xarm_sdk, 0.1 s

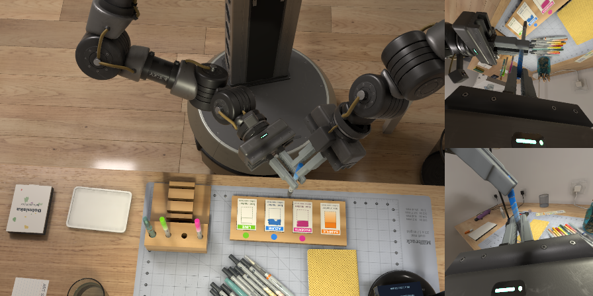R 561 -110 210, 91 42 -1, 42 -91 1, 9. L 558 -109 279, 15 -55 -82, 97 26 0, 10. Camera 887 -320 1221, -39 7 -92, 20 98 -1
right.set_servo_cartesian([560.9, -110.1, 209.6, 155.6, -89.2, 49.4])
right.set_gripper_position(68)
left.set_servo_cartesian([558.0, -108.5, 279.4, -180.0, 35.1, 105.1])
left.set_gripper_position(76)

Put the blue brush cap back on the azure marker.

right.set_servo_cartesian([560.3, -109.0, 223.4, 138.7, -89.5, 66.4])
right.set_gripper_position(0)
left.set_servo_cartesian([557.9, -108.1, 278.4, -180.0, 34.9, 105.1])
left.set_gripper_position(9)
